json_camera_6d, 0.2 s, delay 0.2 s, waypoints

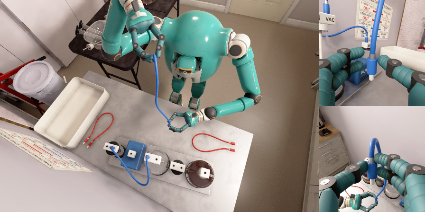R -19 -158 483, 37 93 -6, -93 37 -6, 8, tips 0 -13 145, 12 11 146, -12 13 147. L 63 98 845, -95 24 -18, -29 -89 35, 20, tips 0 17 144, 12 -19 146, -12 -20 146. Base. Camera 1006, -10 -41 -90
{"right": {"position": [-0.019, -0.158, 0.483], "rotation": [0.030, -0.076, -0.997, -0.928, 0.368, -0.056], "gripper": 0.008, "thumb": [0.000, -0.013, 0.145], "index": [0.012, 0.011, 0.146], "middle": [-0.012, 0.013, 0.147]}, "left": {"position": [0.063, 0.098, 0.845], "rotation": [0.077, -0.390, -0.917, -0.293, -0.888, 0.354], "gripper": 0.020, "thumb": [0.000, 0.017, 0.144], "index": [0.012, -0.019, 0.146], "middle": [-0.012, -0.020, 0.146]}, "base": [0.000, 0.000, 0.000]}

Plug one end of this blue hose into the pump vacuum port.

{"right": {"position": [-0.020, -0.158, 0.484], "rotation": [0.030, -0.076, -0.997, -0.928, 0.368, -0.056], "gripper": 0.000, "thumb": [0.000, 0.008, 0.135], "index": [0.012, -0.004, 0.139], "middle": [-0.012, -0.004, 0.140]}, "left": {"position": [0.063, 0.098, 0.845], "rotation": [0.072, -0.393, -0.917, -0.294, -0.887, 0.357], "gripper": 0.017, "thumb": [0.000, 0.016, 0.146], "index": [0.012, -0.016, 0.147], "middle": [-0.012, -0.017, 0.147]}, "base": [-0.001, 0.000, 0.000]}
